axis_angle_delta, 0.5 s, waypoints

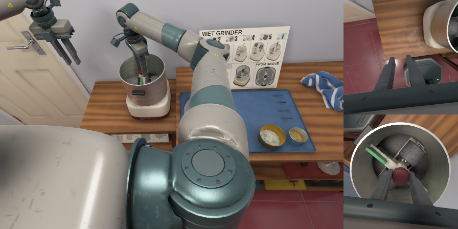R 674 -22 172, -1 1 -100, 83 56 0, 41. L 623 247 286, 0 0 -100, 0 -100 0, 29. Base. Camera 26 -210 767, 55 6 -83, 1 -100 -6

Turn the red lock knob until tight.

right position: 0.2 0.0 0.1; rotation: -0.03 0.00 -1.00 11.3; gripper: 3.1
left position: 0.0 -0.1 0.0
base: 0.0 0.0 0.0
